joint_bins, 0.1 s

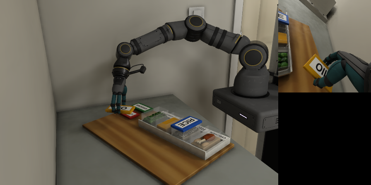R joints 43 62 54 67 -14 52 -65, 608 -37 102, 1 -1 -100, 57 82 0, 52, tips 12 7 105, 18 71 105, 3 71 105. Torso joints 530. Base. Camera 781 806 467, -27 -90 -34, -95 30 -5

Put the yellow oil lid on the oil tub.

134 127 137 141 125 137 112 116 129 131 127 128 126 127 128 128 128 129 128 128 128
